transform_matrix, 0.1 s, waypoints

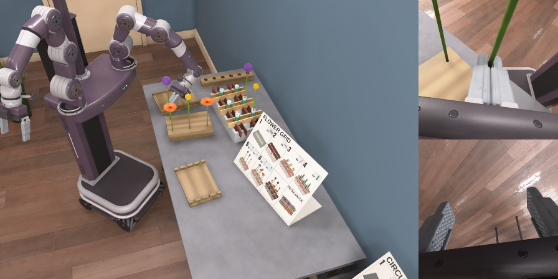R 103 -498 395, 5 -35 -94, 99 14 0, 94. L 349 156 145, -17 -86 -49, -98 19 2, 5. Base. Camera 1264 -1018 1442, -35 60 -72, 87 50 0
right matrix: -0.129 0.991 0.046 0.103 0.927 0.137 -0.349 -0.498 -0.352 -0.003 -0.936 0.395; gripper: 0.094
left matrix: -0.079 -0.982 -0.172 0.349 -0.480 0.189 -0.857 0.156 0.874 0.015 -0.486 0.145; gripper: 0.005
base: 0.000 0.000 0.000

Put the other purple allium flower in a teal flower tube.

right matrix: -0.129 0.991 0.047 0.103 0.927 0.137 -0.348 -0.498 -0.351 -0.002 -0.936 0.395
left matrix: -0.075 -0.983 -0.167 0.348 -0.482 0.182 -0.857 0.156 0.873 0.016 -0.488 0.179; gripper: 0.006
base: 0.000 0.000 -0.001
